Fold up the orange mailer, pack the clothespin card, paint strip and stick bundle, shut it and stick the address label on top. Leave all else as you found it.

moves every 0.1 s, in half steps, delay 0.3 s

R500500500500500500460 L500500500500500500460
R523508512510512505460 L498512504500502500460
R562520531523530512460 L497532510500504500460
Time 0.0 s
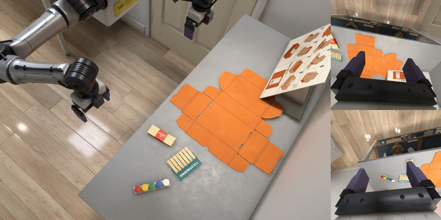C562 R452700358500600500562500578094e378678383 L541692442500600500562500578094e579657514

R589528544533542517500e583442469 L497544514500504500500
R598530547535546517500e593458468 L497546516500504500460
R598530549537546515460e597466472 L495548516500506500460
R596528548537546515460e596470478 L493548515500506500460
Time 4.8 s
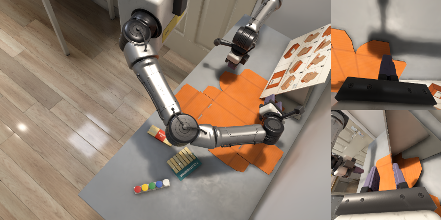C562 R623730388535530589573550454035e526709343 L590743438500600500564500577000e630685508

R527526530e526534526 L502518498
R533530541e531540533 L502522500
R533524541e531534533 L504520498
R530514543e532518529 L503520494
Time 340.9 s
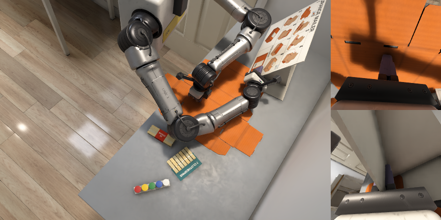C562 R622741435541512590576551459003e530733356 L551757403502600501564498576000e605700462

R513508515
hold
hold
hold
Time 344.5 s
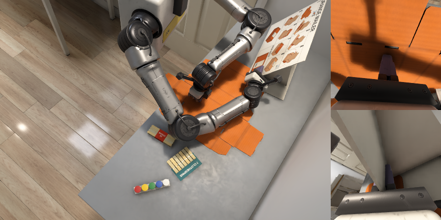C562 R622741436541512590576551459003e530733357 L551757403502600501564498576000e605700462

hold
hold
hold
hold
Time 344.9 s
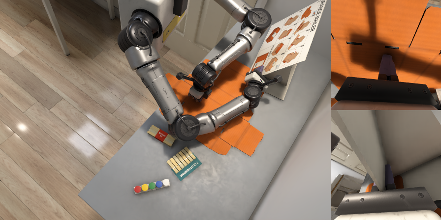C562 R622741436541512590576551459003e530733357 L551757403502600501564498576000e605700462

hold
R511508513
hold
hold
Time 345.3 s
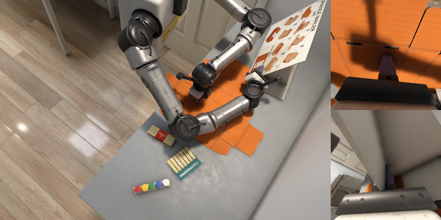C562 R623741436541512590576551459003e530733357 L551757403502600501564498576000e605700462

R511508513
hold
hold
R511508513
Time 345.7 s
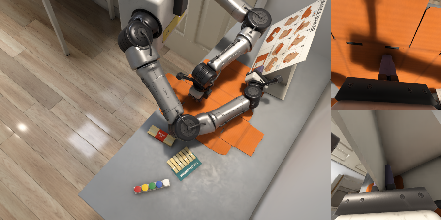C562 R623741436541512590576551459003e530733357 L551757403502600501564498576000e605700462

hold
hold
R511508513
hold
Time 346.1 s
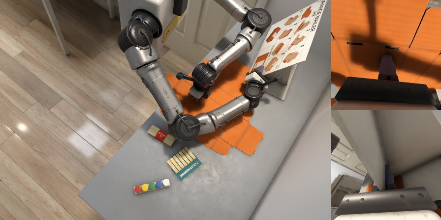C562 R623741436541511590576551459003e531734357 L551757403502600501564498576000e605700462

hold
hold
R511508513
hold
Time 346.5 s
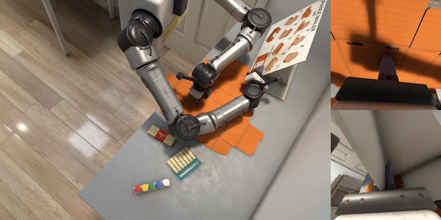C562 R623741436541511590576551459003e531734357 L551757403502600501564498576000e605700462

hold
hold
R511508513
hold
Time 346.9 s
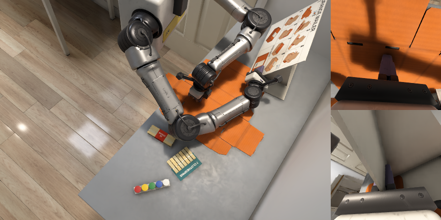C562 R623741436541511590576551459003e531734357 L551757403502600501564498576000e605700462

R513508513
hold
hold
R513508513
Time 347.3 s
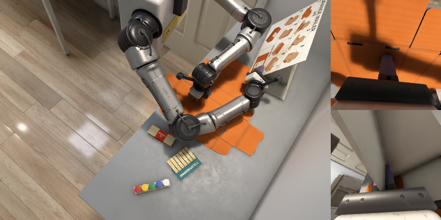C562 R623741436541512590576551459003e531733357 L551757403502600501564498576000e605700462

hold
R515508515
hold
L476538504
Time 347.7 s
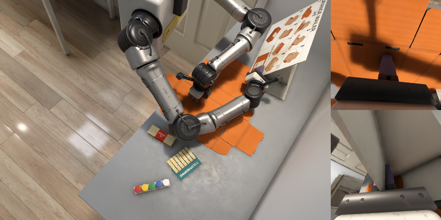C562 R623741436541512590576551459003e531733357 L551757403502600501564498576000e605700462

R515508515
hold
R517508515
hold
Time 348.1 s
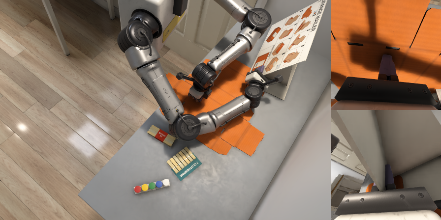C562 R623741436541512590576551459003e531733357 L551757403502600501564498576000e605700462

hold
hold
hold
hold
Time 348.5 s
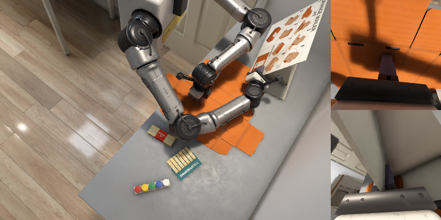C562 R623741436541512590576551459003e531733358 L551757403502600501564498576000e605700462

hold
hold
hold
hold
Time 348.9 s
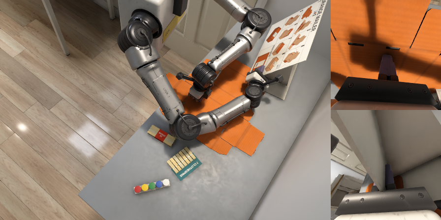C562 R623741436541512590576551459003e531733358 L551757403502600501564498576000e605700462

hold
hold
hold
hold
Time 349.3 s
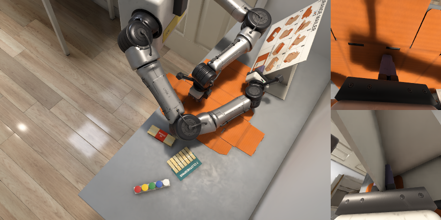C562 R623741436541512590576551459003e532733358 L551757403502600501564498576000e605700462

R515508513
hold
hold
hold
hold
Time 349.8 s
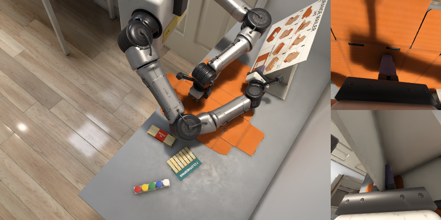C562 R624741436541512590576551459003e532733358 L551757403502600501564498576000e605700462

R515508513
hold
hold
hold
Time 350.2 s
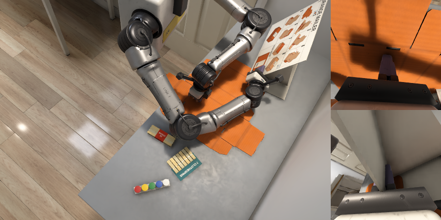C562 R624741436541512590576551459003e532733358 L551757403502600501564498576000e605700462

hold
hold
hold
hold
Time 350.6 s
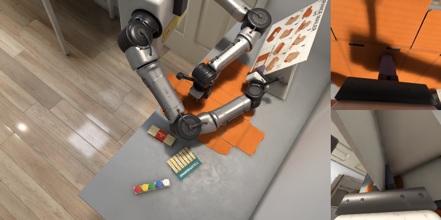C562 R624741436541512591576551459003e532733358 L551757403502600501564498576000e605700462

hold
hold
L474538504
R513508513
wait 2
R513508513
hold
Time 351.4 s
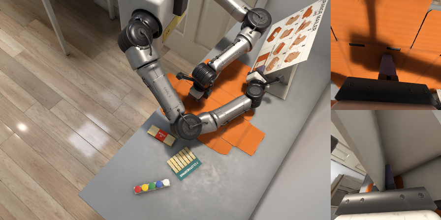C562 R624741436540513591576551459003e532733358 L551757403502600501564498576000e605700462

hold
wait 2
R513508513
hold
hold
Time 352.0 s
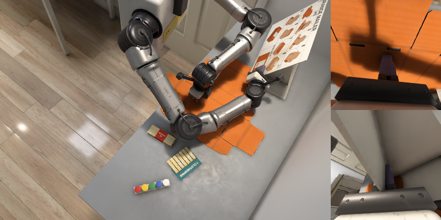C562 R624741436541512591576551459003e532733358 L551757403502600501564498576000e605700462

hold
hold
hold
R513508511
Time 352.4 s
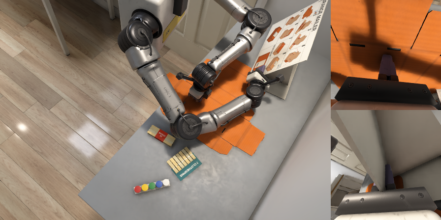C562 R624741436541512591576551459003e532733358 L551757403502600501564498576000e605700462

hold
hold
hold
hold
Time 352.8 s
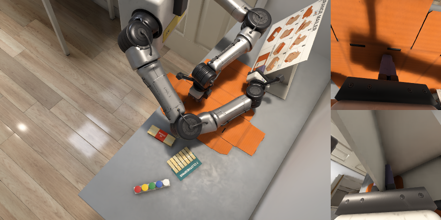C562 R624741436541512591576551459003e532733358 L551757403502600500564498576000e605700462

hold
hold
hold
hold
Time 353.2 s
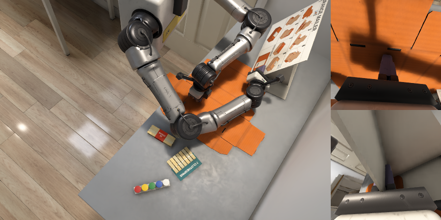C562 R624741436541512591576551459003e532733358 L551757403502600500564498576000e605700462

hold
R513508511
hold
hold
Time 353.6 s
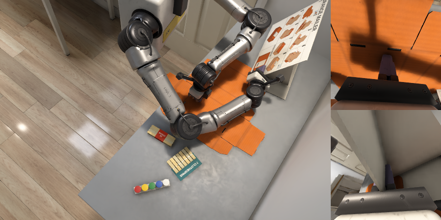C562 R625741437541512591576551459003e532733358 L551757403502600500564498576000e605700462

hold
hold
hold
hold
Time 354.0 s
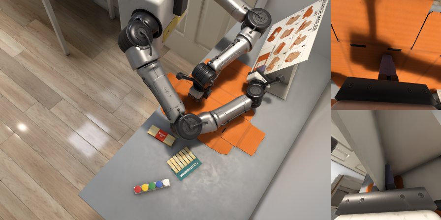C562 R625741437541512591576551459003e532733358 L551757403502600500564498576000e605700462

hold
hold
hold
hold
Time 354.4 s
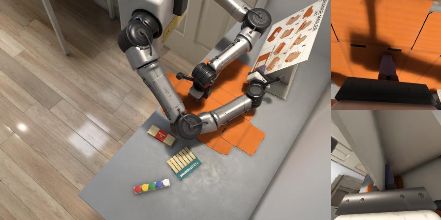C562 R625741437541512590576551459003e532733358 L551757403502600500564498576000e605700462

hold
hold
hold
hold
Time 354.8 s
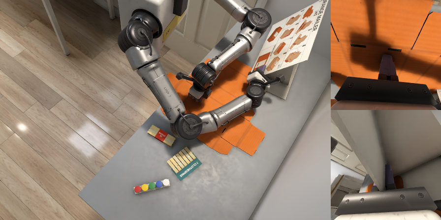C562 R625741437541512590576551459003e533733358 L551757403502600500564498577000e605700462

hold
R513508513
hold
hold
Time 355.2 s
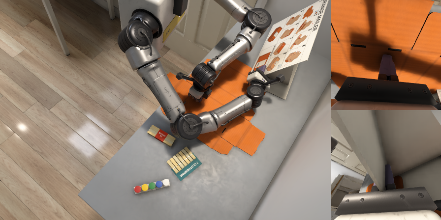C562 R625741437541512590576551459003e533733358 L551757403502600500564498577000e605700462

R513508513
hold
R515508513
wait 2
R515508513
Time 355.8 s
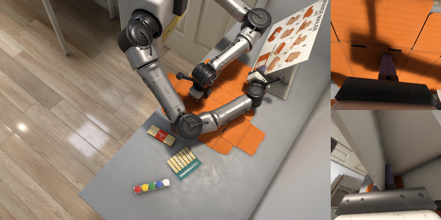C562 R625741437541512590576551459003e533733358 L551757403502600500564498577000e605700462

hold
R517508515
hold
hold
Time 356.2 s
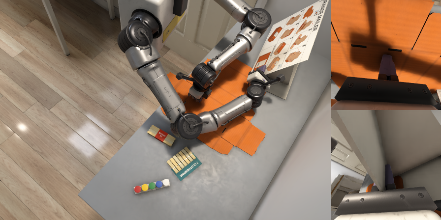C562 R625741437541512590576551459003e533733359 L551757403502600500564498577000e605700462

hold
hold
hold
R517508515
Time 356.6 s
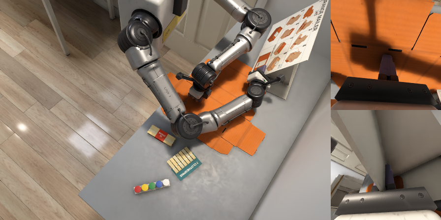C562 R625741437541512590576551459003e533733359 L551757403502600500564498577000e605700462

hold
hold
hold
hold
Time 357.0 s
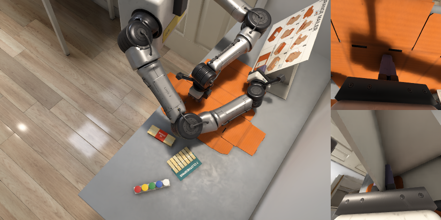C562 R625741437541512591576551459003e533733359 L551757403502600500564498577000e605700462

hold
R517508515
hold
hold
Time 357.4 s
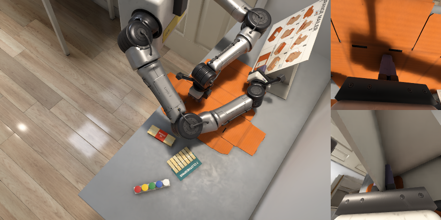C562 R625741437541512591576551459003e533733359 L551757403502600500564498577000e605700462

hold
hold
hold
R517508515
hold
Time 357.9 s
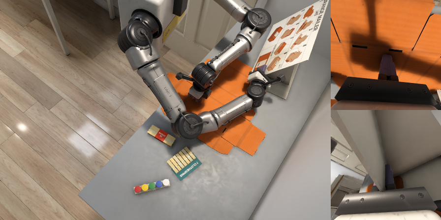C562 R626741437541512591576551459003e533733359 L551757403502600500564498577000e605700462

hold
hold
hold
hold
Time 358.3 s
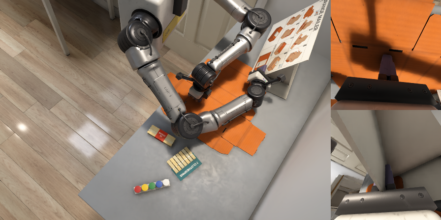C562 R626741437541512591576551459003e533733359 L551757403502600500564498577000e605700462

hold
R517508515
hold
hold
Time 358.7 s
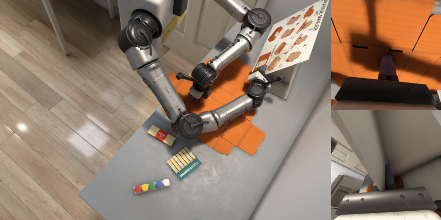C562 R626741437541512591576551459003e534733359 L550757403502600500564498577000e605700462

hold
hold
hold
hold
R517508515
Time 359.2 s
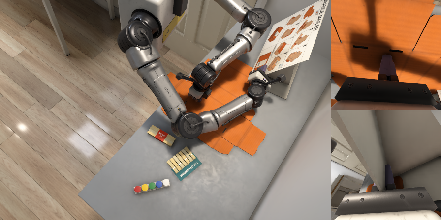C562 R626741437541512591576551459003e534733359 L550757403502600500564498577000e605700462

hold
hold
hold
hold
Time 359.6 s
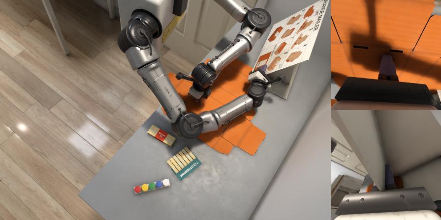C562 R626741437541512591576551459003e534733359 L550757403502600500564498577000e605700462

hold
hold
R517508515
hold
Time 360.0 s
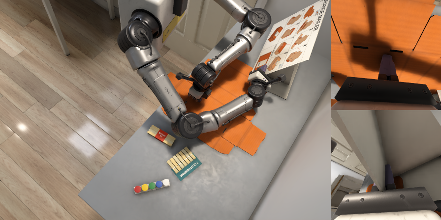C562 R626741437541512591576551459003e534733359 L550757403502600500564498577000e605700462

hold
hold
hold
hold
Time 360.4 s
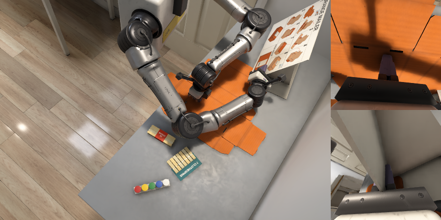C562 R626741437541512591576551459003e534733359 L550757403502600500564498577000e605700462

hold
hold
R497500506500500500500 L497502506500500500510
L497502506500500500505
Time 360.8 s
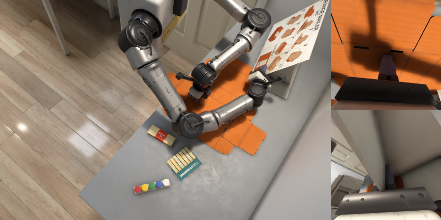C562 R626741437541512591576551459003e534733359 L550757403502600500564498577000e605700462

hold
hold
hold
R500502500
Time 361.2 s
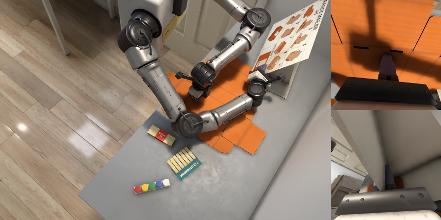C562 R626741438541512591576551459003e534733359 L550757403503600501564498577000e605700461

hold
hold
hold
R498502500500498504500
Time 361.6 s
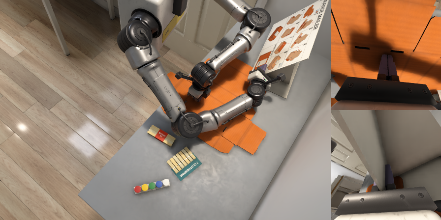C562 R626741438541511590576551459003e534733360 L550757403502600500564499577000e605700461

hold
hold
R500504500
R500502500498498504500
